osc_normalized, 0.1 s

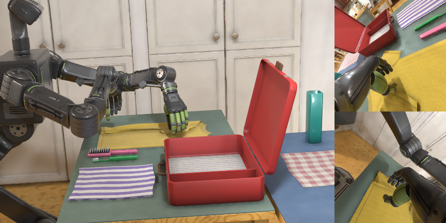R 331 -7 98, 0 8 -100, 1 100 8, 37, tips 15 21 124, 21 72 126, 4 73 125, -13 73 122, -28 75 109. L 579 -66 42, 0 0 -100, -26 97 0, 37, tips 15 -21 124, 21 -73 126, 4 -73 125, -13 -73 122, -28 -75 109. Base. Camera 514 -2010 672, 2 96 -28, 100 -4 -5

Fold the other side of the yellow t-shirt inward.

[0.012, -0.031, 0.011, -0.009, 0.000, 0.004, 0.24, 0.000, 0.000, 0.000, 0.000, 0.000, 0.000, 0.000, 0.000, 0.000, 0.000, 0.000, 0.000, 0.000, 0.000, 0.000, -0.010, -0.006, 0.022, -0.004, 0.000, 0.011, 0.23, 0.000, 0.000, 0.000, 0.000, 0.000, 0.000, 0.000, 0.000, 0.000, 0.000, 0.000, 0.000, 0.000, 0.000, 0.000, 0.000, 0.000, 0.000]
